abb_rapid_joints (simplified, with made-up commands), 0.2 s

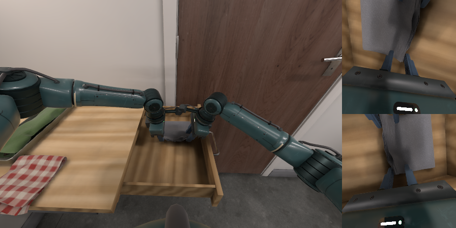R joints 58 27 -59 93 64 -83 -38, 521 -60 749, 19 32 -93, 98 1 20, 30. L joints 98 22 -112 91 88 -62 -21, 519 59 748, 20 -9 -98, -98 0 -20, 30. Torso joints 240. Base. Head 2 38. Camera 116 3 1180, 79 3 -61, 4 -100 0
T_ROB_R: MoveAbsJ [58.4,27.1,-59.2,92.8,64.0,-82.9,-37.9], v10, fine, tool0;
T_ROB_R: g_MoveTo 30.4;
T_ROB_L: MoveAbsJ [97.9,22.0,-112.3,90.5,87.9,-61.8,-20.6], v10, fine, tool0;
T_ROB_L: g_MoveTo 30.0;
Set_torso [239.5];
Set_base [0.0,0.0,0.0];
Set_head [2.1,37.9];

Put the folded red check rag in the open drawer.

T_ROB_R: MoveAbsJ [58.5,27.4,-59.0,93.9,64.5,-83.7,-37.2], v30, fine, tool0;
T_ROB_R: g_MoveTo 42.4;
T_ROB_L: MoveAbsJ [98.5,22.5,-112.1,92.3,87.7,-62.2,-19.4], v40, fine, tool0;
T_ROB_L: g_MoveTo 43.0;
Set_base [-0.1,0.0,0.0];
